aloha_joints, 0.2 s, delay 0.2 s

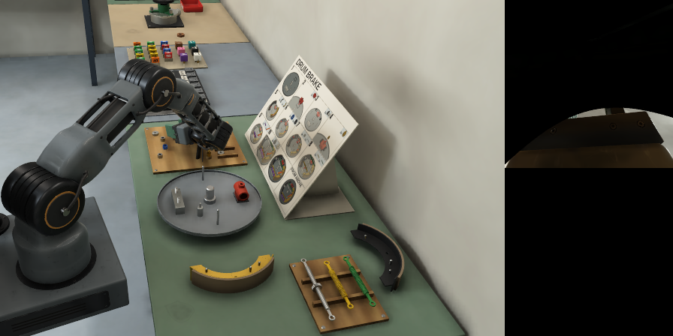R joints -28 57 82 85 71 44, 470 416 43, -31 90 -31, -95 -32 1, 39. Torso joints 497. Base. Camera 35 -845 807, 40 72 -56, 89 -45 7
[-0.486, 0.996, 1.433, 1.475, 1.233, 0.762, 0.41, 0.497, 0.000, 0.000, 0.000]

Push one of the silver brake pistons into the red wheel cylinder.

[-0.486, 0.996, 1.433, 1.475, 1.233, 0.762, 0.12, 0.497, 0.000, 0.000, 0.000]
